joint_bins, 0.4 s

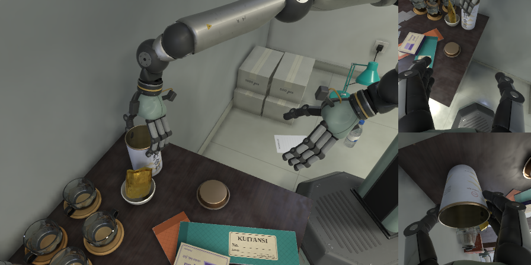R joints 94 3 -140 21 -42 48 11, 820 -178 110, 27 22 -94, -58 81 2, 77, tips 0 -50 145, 23 40 147, 0 45 147, -23 40 147. L joints 105 21 -100 134 -76 -40 -92, 489 -12 189, 66 -30 -69, -42 -91 -1, 124, tips 0 72 145, 23 -70 147, 0 -70 147, -23 -70 147. Torso joints 642. Camera 840 365 719, -21 -64 -74, -95 31 0

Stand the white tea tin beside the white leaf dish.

129 129 130 130 126 126 126 163 128 101 132 128 146 130 128 147 130 128 145 131 128 128 128 128 128 128 129 251 128 128 128 128 128 128 128 128 128 128 128 128 128
